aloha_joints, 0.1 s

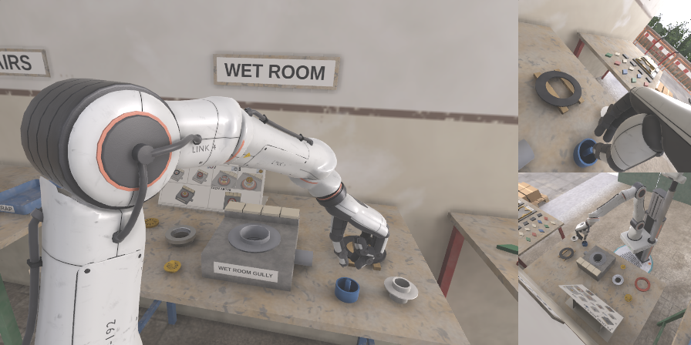R joints 1 4 108 -50 53 50, 632 -86 107, 0 -1 -100, 71 -70 0, 11, tips 22 50 177, 34 82 178, 9 82 178, -14 57 94, -30 55 85. Torso joints 395. Base. Camera 4 -256 548, 76 55 -35, 60 -80 3
[0.013, 0.077, 1.877, -0.878, 0.927, 0.881, 0.08, 0.022, 0.050, 0.177, 0.034, 0.082, 0.178, 0.009, 0.082, 0.178, -0.014, 0.057, 0.094, -0.030, 0.055, 0.085, 0.395, 0.000, 0.000, 0.000]

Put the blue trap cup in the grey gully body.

[0.013, 0.076, 1.886, -0.880, 0.919, 0.890, 0.08, 0.021, 0.050, 0.176, 0.033, 0.082, 0.178, 0.009, 0.082, 0.178, -0.014, 0.057, 0.094, -0.030, 0.055, 0.085, 0.395, 0.000, 0.000, 0.000]
